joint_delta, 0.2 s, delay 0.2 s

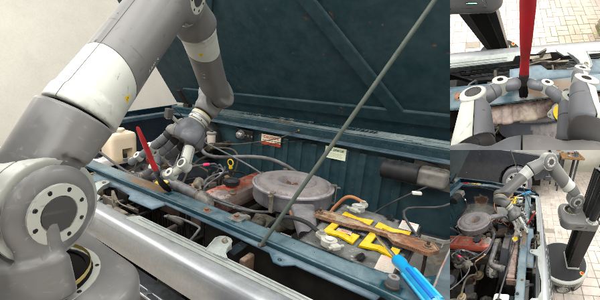R joints -8 37 17 90 -25 111 -96, 436 234 951, -67 9 -73, 14 99 0, 10, tips 0 -20 159, 30 103 173, 0 14 161, -30 99 175. Torso joints 680. Camera -61 -403 1228, 74 62 -25, 65 -76 4

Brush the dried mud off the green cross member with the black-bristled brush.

R444538516437519502562490t500514491i500505497m500478486r500500500
